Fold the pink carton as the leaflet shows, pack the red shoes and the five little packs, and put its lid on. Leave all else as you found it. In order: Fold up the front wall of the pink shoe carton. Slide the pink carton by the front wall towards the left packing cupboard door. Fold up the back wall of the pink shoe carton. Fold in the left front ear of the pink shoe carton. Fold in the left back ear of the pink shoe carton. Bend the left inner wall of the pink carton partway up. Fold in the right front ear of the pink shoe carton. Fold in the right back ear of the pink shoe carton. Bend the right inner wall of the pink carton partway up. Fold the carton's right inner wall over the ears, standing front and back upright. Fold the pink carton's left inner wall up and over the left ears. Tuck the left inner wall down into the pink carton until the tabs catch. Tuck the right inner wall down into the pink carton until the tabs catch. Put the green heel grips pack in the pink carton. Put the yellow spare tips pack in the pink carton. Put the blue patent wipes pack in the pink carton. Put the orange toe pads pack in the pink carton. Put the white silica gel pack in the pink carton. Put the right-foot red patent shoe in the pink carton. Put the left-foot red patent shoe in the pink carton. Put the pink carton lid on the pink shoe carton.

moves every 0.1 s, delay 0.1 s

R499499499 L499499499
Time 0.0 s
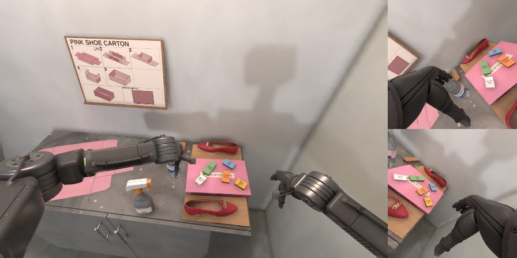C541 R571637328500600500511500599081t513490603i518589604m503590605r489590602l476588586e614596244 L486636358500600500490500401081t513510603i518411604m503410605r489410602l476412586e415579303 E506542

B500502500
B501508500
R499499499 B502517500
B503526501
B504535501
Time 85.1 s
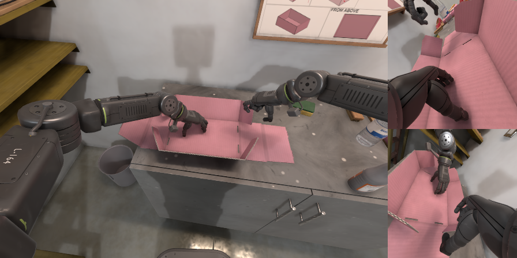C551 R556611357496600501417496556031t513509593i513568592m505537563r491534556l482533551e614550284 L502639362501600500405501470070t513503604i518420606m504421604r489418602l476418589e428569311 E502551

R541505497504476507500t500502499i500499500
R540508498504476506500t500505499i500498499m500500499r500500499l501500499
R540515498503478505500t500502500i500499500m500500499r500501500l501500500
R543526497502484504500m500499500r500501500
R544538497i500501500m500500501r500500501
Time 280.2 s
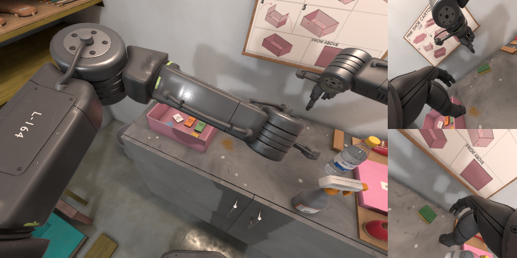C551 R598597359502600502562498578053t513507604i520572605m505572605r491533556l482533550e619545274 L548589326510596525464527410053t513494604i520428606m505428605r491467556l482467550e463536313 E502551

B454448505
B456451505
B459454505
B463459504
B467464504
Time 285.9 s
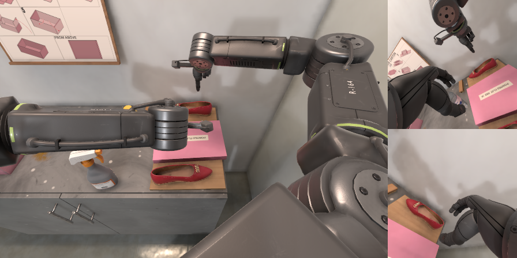C550 R506599392501600502505498600046t513510604i520568605m505569605r491533556l482533550e573546335 L485591335493596526523527406047t513490604i520431606m505431605r491467556l482467550e423537276 E466550

R490545522t500501500i500498500m500498500r500501500 L502556492t500492499i499502499m500503499r500499498l501500499e501543504
R487554527t500504500i500495500m500495500e469520510 L503567491500502500500t500498500i500503500m500503500r500499500l501500500e503558502
R486561530501499500500t500504500i500495500e463524510 L504574489t500499500i500504500m500503500e501570497
R486562531501498500500i500496500m500495500e459527509 L505576488500502499500t500496499i500506499m500504499r500500499l500499500e502577491
R488559526t500502500i500499500m500499500e461529506 L504572489t500501500i500501500m500501500r500501500l500500501e503577485
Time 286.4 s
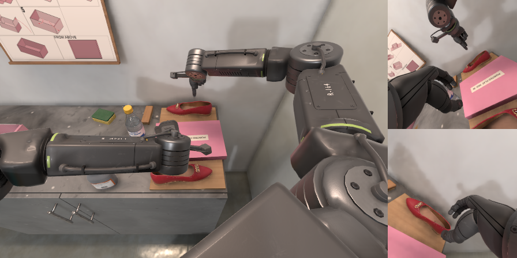C550 R502615401501600502504498600035t513515604i520563605m505563605r491534555l482533550e564552338 L486612333493596526522527406031t513482604i520438606m505439605r491466555l482467549e424554277 E466550

R491553519t500506499i500496499m500497499r500500499l501500499e466528503 L503564491t500496500i500502500m500502500l500499500e504571481
R495541511t499500500i500499500m501500500r500499500l501500500 L502549493500501500500t500501501i500499501m500499501r500500501l500500501e504555482
R498529504t500504500i500497500m500498500r500500499 L501535495e503539485
R499517501501500501500t500498501i500501501m500501501r500500501l500500501 L500520497
R500508499t500499500i500501500m500500501
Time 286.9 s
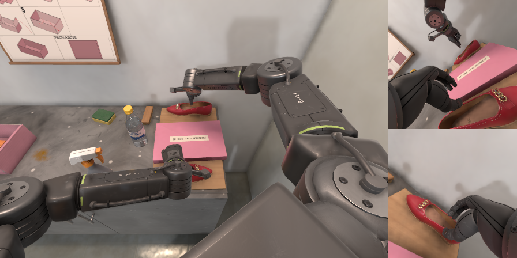C550 R499635409501600502502498600028t513519604i520559605m505560605r492534555l482533549e552561339 L487635331494597526520526406028t513481605i520440606m505440605r492466555l482467550e425579271 E466550

hold
hold
hold
Rm500500499
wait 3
L499499499
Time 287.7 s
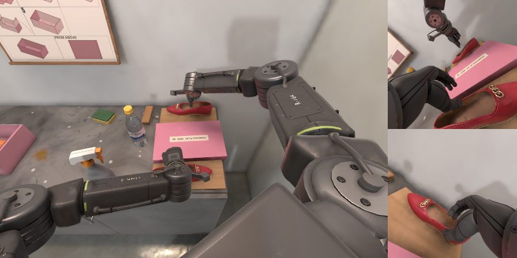C550 R499637409500600502503498600029t513518604i520560605m505560605r492534556l482533550e551563339 L487638331494596526520526406029t513481605i520440606m505440605r492466556l482467550e426581270 E466550

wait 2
R500503499500499500500 L499504500
R499509499500498500500 L499509502e502512495
R499519500500496500500 L499519504501501500500e505524489
R498528501501495500500 L498527507e507533483
R498532500 L498531508e510536481
R499531500 L498531507e511533482
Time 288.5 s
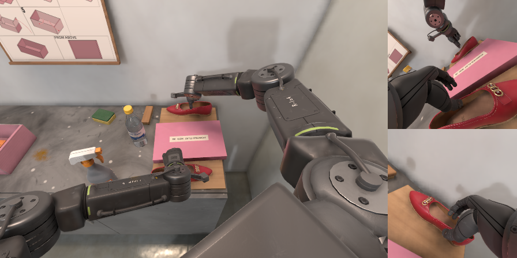C550 R498642410500600502499498600030t513518604i520560605m505560605r492534556l482533550e550565339 L487642332495596526520527406029t513481605i520440606m505439605r492466556l482467550e427586267 E466550

R499526499500499500500 L498526505e511527485
R500519499 L498520503e509520488
R500511498 L499512502e506512492
L499506500
hold
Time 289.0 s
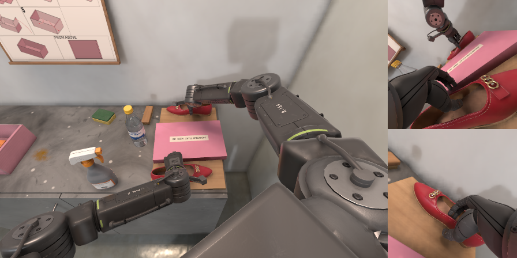C550 R498652410500600502497498600030t513518604i520560605m505560605r492534556l482533550e545571338 L486652335495596526519527406029t513481605i520440606m505439605r492466556l482467550e430596262 E466550

hold
hold
Rt500502500i500498500m500498500 Lt500496500i500505500m500503500
Rt500504500i500495500m500496500 Lt500494500i500507500m500505500
Li500507500m500506500
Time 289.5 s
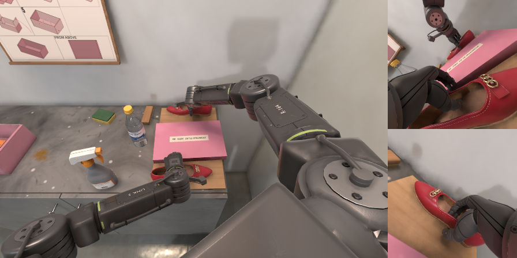C550 R498653410500600502497498600028t513519604i520559605m505559605r492534556l482533550e545571338 L486653335495596526519527406026t513480605i520442606m505441606r492466556l482467550e431597261 E466550

Rt500504500i500495500m500496500 Lt500495500i500507500m500506500
Rt500503500i500495500m500496500 Lt500495500i500507500m500506500
Rt500503500i500495500m500496500 Lt500495500i500507500m500506500
Rt500503500i499500500m500496500 Lt500495500i500508500m500506500
Rt500503500i500502500m500496500 Lt500495500i500507499m500506500
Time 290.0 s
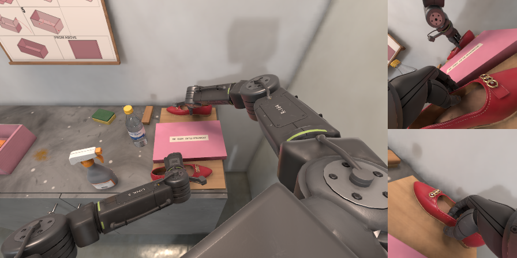C550 R498653410500600503497497600016t513524604i520553606m505553605r492534556l482533550e545571338 L486653335495596526519527406008t513472605i520452606m505450606r492466556l482467550e431597261 E466550

Rt500504500i500502500m500496500 Lt500494500i500504499m500506500
Rt500504500m500496500 Lt500498499
Rt500504500m500501500 Lt501487495i498508497m500505497r500500499l500500499
Rt500504500m500501500 Lt502477490i496513495m499509494r500500497l500500498
Rt500504500 Lt504470484i495516492m499512491l501500498
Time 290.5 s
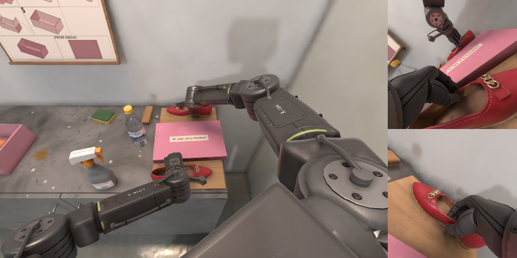C550 R498653410500600503497497600010t513529604i520555605m505550605r492534556l482533550e545571338 L486653335495596526519527406001t513469605i521456606m505455606r492466555l482467550e431597261 E466550

Rt500504500 Ll501500498
Rt500504500 Lt504471485i496516492m500512493r500500498l501500498
Rt500504500 Lr500500498
Ri500499500 Li495516493r500500498l500500498
Rt500506498i499495499m500496499r500500499l500500499
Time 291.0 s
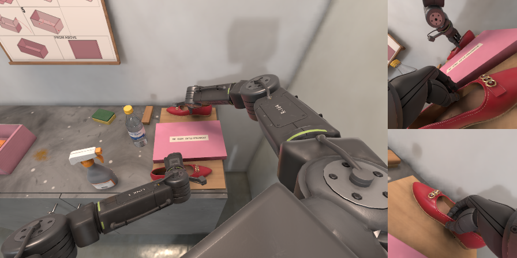C550 R498653410500600502497498600006t513534605i520555605m505551605r492534556l482533550e545571338 L486653335495596527519527406000t512468604i520457606m503456605r492466552l482467547e431597261 E466550

Rt501515493i499491497m499492496r500500497l500500498 Lr500500498l500500498
Rt503524487i498487495m499487494l501500498
Rt503524486i498488495m499487493l501501498
Rr500500498l501501498 Lr500499498l500499498
Rr500500498
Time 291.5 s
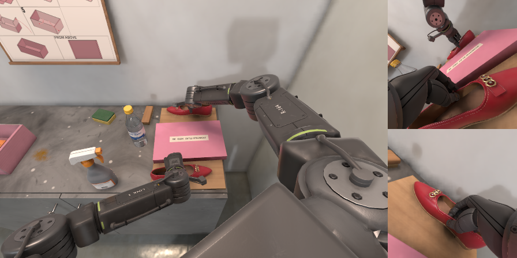C550 R498653410500600502497498600000t513539603i519550604m504549604r492534553l482533548e545571338 L486653335495596527519527406000t512468604i520457606m503456605r492467549l482467545e431597261 E466550

Rt503522488m500487494r500500498l500500498
Rr500500498l500500498
hold
Rr500500498l500500498 Li495517492r500499499l500499499
hold
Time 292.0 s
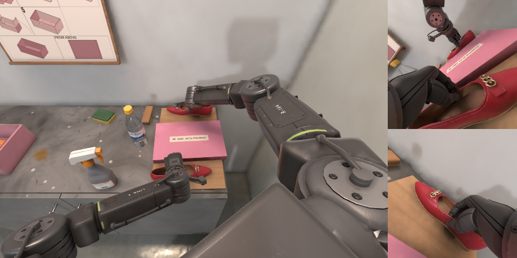C550 R498653410500600503497497600000t513539603i519550604m505548605r492534550l482533545e545571338 L486653335495596527519527406000t512468604i520457606m503456605r492466548l482466543e431597261 E466550

Rr500501498l500501498
hold
hold
hold
Rt502522488r500501499l500501500
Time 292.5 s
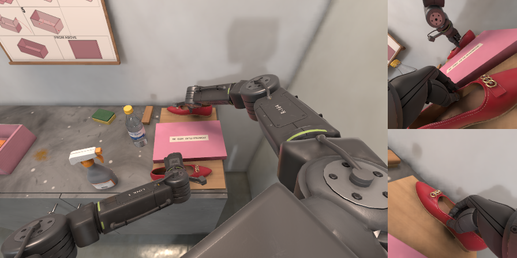C550 R498653410500600503497497600000t513538603i519550604m505548605r492535548l482534543e545571338 L486653335495596527519527406000t512468604i520457606m503456605r492465547l482465542e431597261 E466550

R500494498 L500494499
R500488498 L500486499e498501498
R500475499 L500472499e495500498
R500463498 L499458498
R499448494 L496442496500501500500
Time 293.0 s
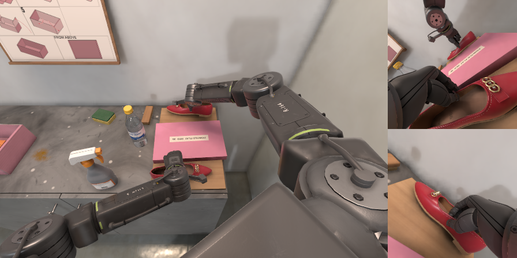C550 R498649410500600502497498600000t513539603i519551604m505548605r492536547l482535543e546570338 L486648335495596526519527406000t512469604i520458606m503456605r492465547l482465542e430597260 E466550

R497438489 L493430494500502500500e478473510
R495432481t501521488i499488495m500487492 L488424490500504500500e467443522
R493431474e525465501 L483422487500505500500e461419526
R492433468e523467499 L480423484500506501500e460406523
R491434464e520469498 L478423482499505501500e462401513
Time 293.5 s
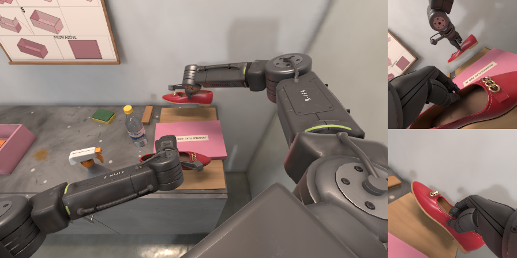C550 R496626405500600503497497600000t514539603i519550604m508549605r492536547l482535543e556558339 L483622333496596527516528405000t512469604i520458606m503456604r492465547l482465542e420584265 E466550

R490434461 L477423482499505501500e467401503
R490434460 L477424482499505500500
R490435460 L479430483499505500500e479404486
R490436462e506468497 L482438485499505500500e485410481
R491442465t501520489i498489496m496485492e502463496 L486452488e492423482
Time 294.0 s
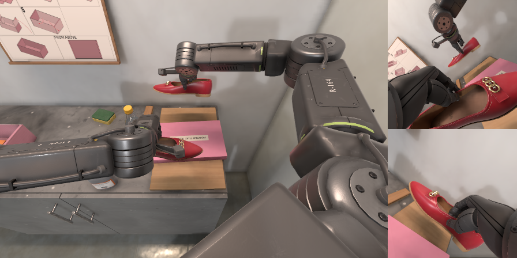C550 R493601391499600503497497600000t514539603i520550604m508549605r492536547l482535543e564547338 L475594327498596527508528404000t512469604i520458606m503456604r492465547l482465542e407550267 E466550

R492450470e499461496 L490465491499502500500e496448484
R494462477e497468496 L494479494t504470485i494517492r499499500e499471490
R496473483e497476497 Le499485494
R498484490e497486498 L498495498
R499491494
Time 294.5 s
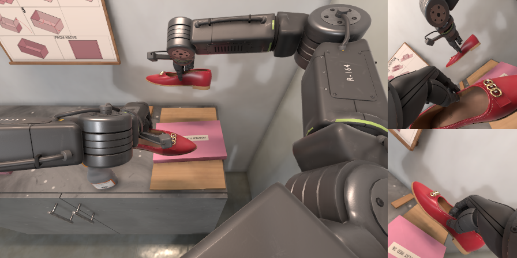C550 R490586382500600503497497600000t514539603i519551605m507549605r492536547l482535543e565535336 L471584325498596527506527404000t511470605i520460605m503456604r491464547l482465542e405529262 E466550

hold
hold
hold
hold
hold
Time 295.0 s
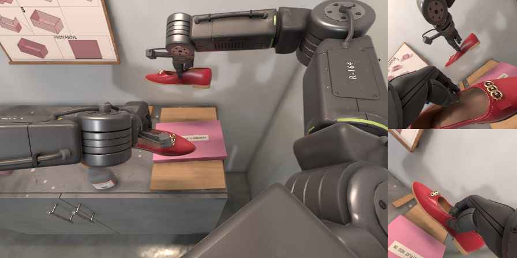C550 R490584381500600502497498600000t514539603i519551605m507549605r492536547l482535543e565533336 L471583325499596527506527404000t511470605i520460605m503456604r491464547l482465542e405528261 E466550

Rt501519490m497485491
L500499498
Lt506468483i495514492m501510494
hold
L500499497
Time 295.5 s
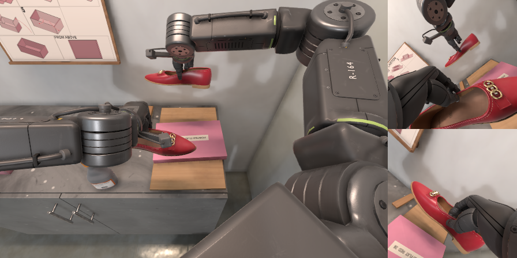C550 R490584381500600502497498600000t514538603i520550605m509548605r492536547l482535543e565533336 L471583325499596527506527404000t511470605i520460605m502457604r491464547l482465542e405528261 E466550

Rm496484490 Lm503511494
hold
L499499498
Rm500487492 Lm501509496
B501505500
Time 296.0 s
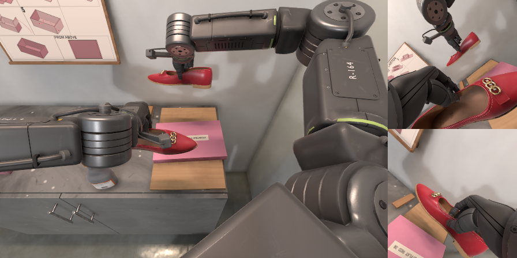C550 R490584381500600502497498600000t513538603i519551605m502547604r492536547l482535543e565533336 L471583325499596527506527404000t512469605i519458605m504457604r491464547l482465542e405528261 E466550

B503513500
Ri499487495m504489494 B506523499
B509532499
B511540499
Ri499488495m500487492 B512548499
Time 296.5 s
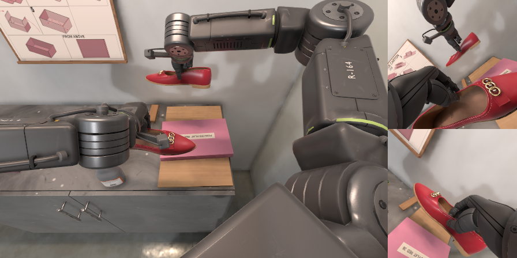C550 R489584381500600502497498600000t513538603i519550605m504548605r492536547l482535543e565533336 L470583324498596527506527404000t512469605i520458605m505456605r491464547l482465542e405528261 E466550

B514555498
B515560498
B517564498
B517567498
B518569498
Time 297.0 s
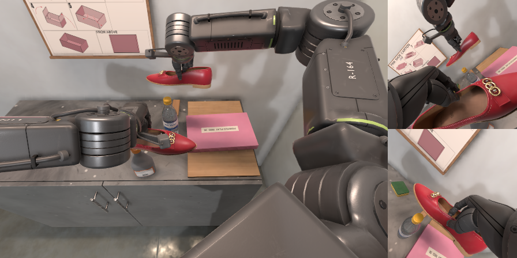C550 R490584381500600502497498600000t513538603i520550605m500547604r492536547l482535543e567533337 L471583325498596527506527404000t512469605i520458605m505456605r491464547l482465542e408528262 E466550

B518569498
B518569498
B517566498
Rt501520490m504487492 B516563498
B515558498
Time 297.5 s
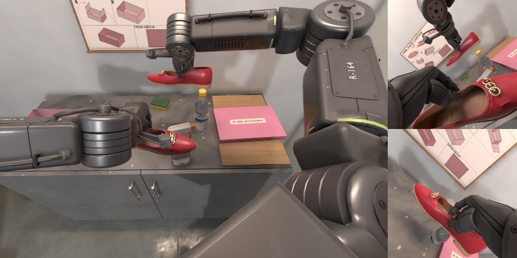C550 R490584381500600502497498600000t513538603i520550605m501547604r492536547l482535543e568533337 L471583325499596527506527404000t512469605i520458605m505456605r491464547l482465542e409528263 E466550

B513552499
B512544499
B510536499
B507528499
Rt500520489i497488494 B504519500
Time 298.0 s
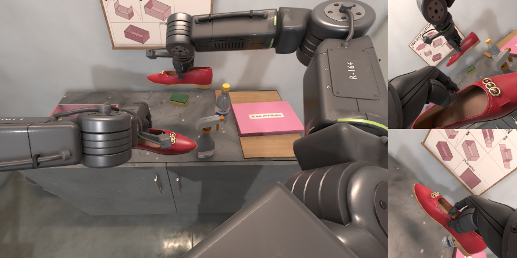C550 R491584381500600503497497600000t512538603i520550605m500547604r492536547l482535543e567533337 L472583325499596527506527404000t512469605i520458605m505456605r491464547l482465542e408528262 E466550

B502509500
B503504500
Rt501520490i499488495m503486491 B508507499
B516514498
B525521498
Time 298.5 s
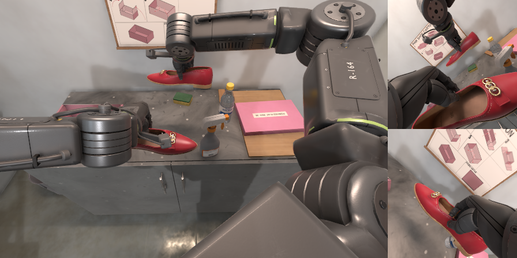C550 R490584381499600502497498600000t512538603i518550604m504547604r492536547l482535543e563533336 L471583325498596527506527404000t512469605i520458605m505456605r491464547l482465542e404528261 E466550

Rm498489494 B532528498
B538534497
B542538496
Rm499488493 B547541496
B550544496
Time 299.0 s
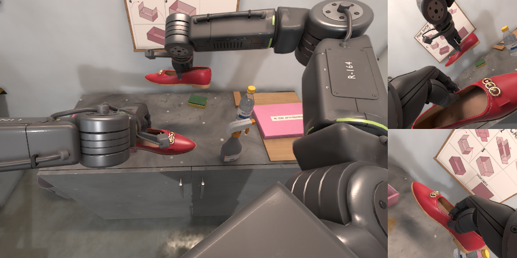C550 R490584381500600502497498600000t512537603i518549604m504547604r492536547l482535543e567533336 L471584325499596527506527404000t512469605i520458605m505456605r491464547l482465542e408528260 E466550

Rm500487492 B552546496
B552547496
Rm502486491 Lt506468483i496515493 B552546496
B551545496
B548542497
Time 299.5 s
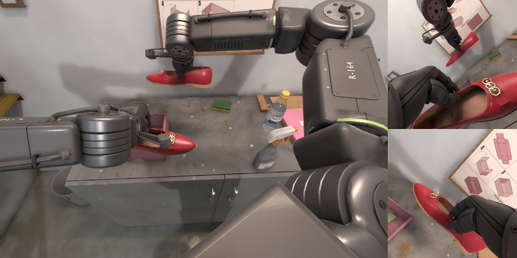C550 R490584381500600502497498600000t511537603i518549604m504547604r492536547l482535543e568533335 L471583325499596527506527404000t512469605i519458605m505456605r491464547l482465542e409528260 E466550

Rm499488493 B543538497
Rm497489494 B538533497
B532528497
B525523498
Rm500486492 B518516499
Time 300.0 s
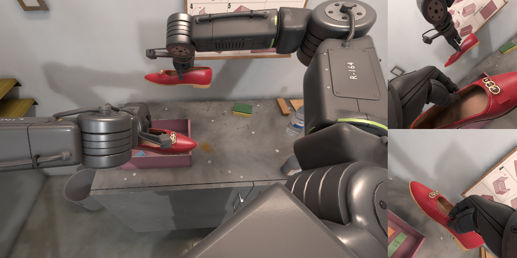C550 R491584381500600502497498600000t511537603i518549604m503548604r492536547l482535543e568533335 L472583324499596527506527404000t512469605i519458606m505456605r491464547l482465542e408528261 E466550

B510509499
hold
hold
hold
hold
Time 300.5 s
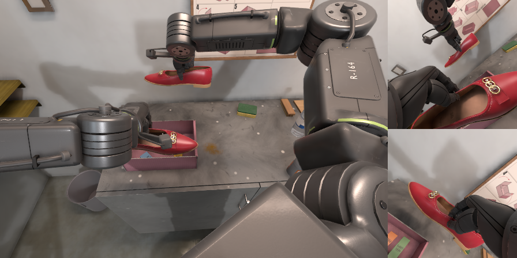C550 R490584381500600502497498600000t511537603i518548604m504548604r492536547l482535543e565533336 L471583324498596527506527404000t512469605i519458606m505456605r491464547l482465542e405528261 E466550

hold
hold
hold
hold
hold
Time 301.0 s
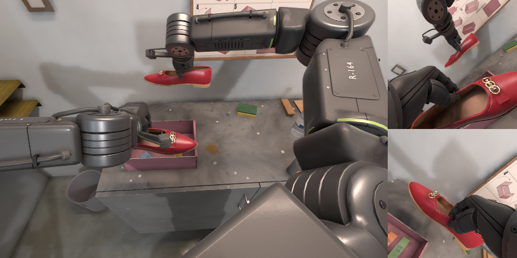C550 R490584381500600502497498600000t511537603i518548604m504548604r492536547l482535543e565533336 L471583325499596527506527404000t512469605i519458606m505456605r491464547l482465542e405528261 E466550

R498503496 L497498494
R494508493501499500500e492499502 L492498489
R488519487503499500500e488498503 L483499479
R482529481504498500500e482501505 L476499470
R477542475505498500500e474509508 L471499463
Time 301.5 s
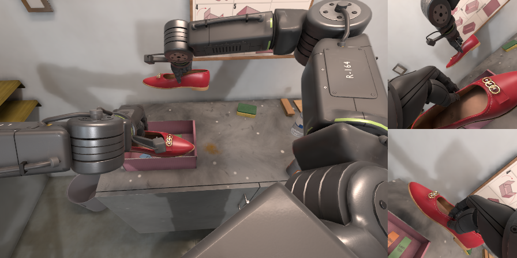C550 R488588379500600504497496600000t511537603i518548604m504548604r492536547l482535543e563533336 L468583321499596527506527404000t512469605i519458606m505456605r491464547l482465542e403528259 E466550

R472551470506497500500e467516510 L470498461
R470558467507497500500e462522511 L474498467
R469561466507496500500t503520490m500486491e458527510 L481499475
R471564468507496501500e457532508 L489499485t506468482
R475567472506496501500e456536505
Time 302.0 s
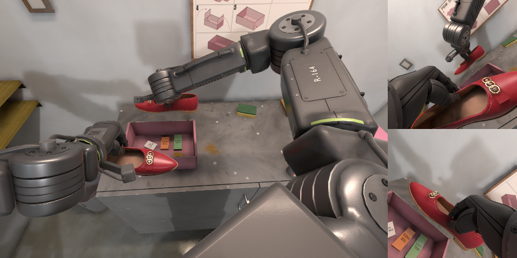C550 R478609369500599512493488599000t511537603i518549604m503547604r492536547l482535543e552539340 L459584310499596527506527404000t512469605i519458606m505456605r491464547l482465542e393528248 E466550

R481570479e460540502 Le498499496
R488572485e465543499
R494569491e472543497
R498563494501500500500e480545495
R500552497e488538495
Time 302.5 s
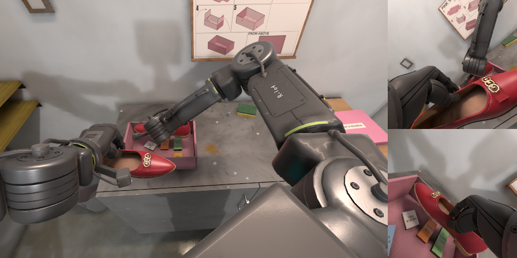C550 R471636363499599516490484598000t512537603i518549604m501546603r492536547l482535543e538553341 L458584309499596527506527404000t512468604i519457606m505456605r491464547l482465542e392528246 E466550

R501540498e491531495
R501528499t501521489m503486491e494520496
R501520499e494516496 L500499498
R501512499e497508498 L500499498
Rt501521490m500487493
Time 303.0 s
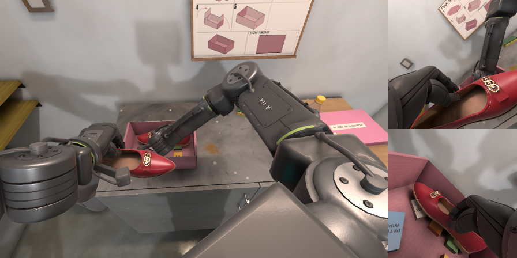C550 R471650362499599516490484598000t512537603i518549604m504547604r492536547l482535543e534564339 L458583309499596527506527404000t512468604i519457606m505456605r491464547l482465542e392528246 E466550

hold
Rm499489493
Rm497490494
hold
R500499500
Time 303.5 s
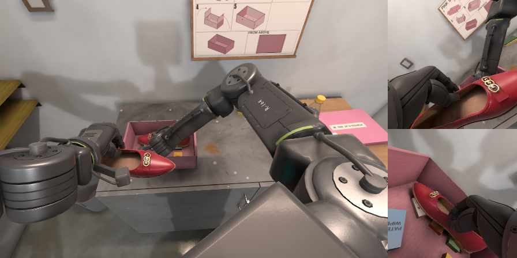C550 R471651362499599516490484598000t513537603i519549604m507547604r492536547l482535543e533565339 L458583309499596527506527404000t512468604i519457606m505456605r491464547l482465542e392528246 E466550

R499499501500497500500m498488493
R499499503500495500500
R499499504500493500500
R499499504501493501500m501486492
hold
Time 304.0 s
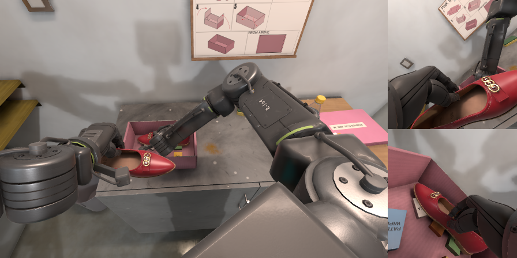C550 R471651364499599516486484598000t512537603i518549604m502547604r492536547l482535543e534565339 L458583309499596527506527404000t512468604i519457606m505456605r491464547l482465542e392528246 E466550

R500499501500497500500
R500499500500498500500t500521489m497489494
hold
hold
Rm499488493
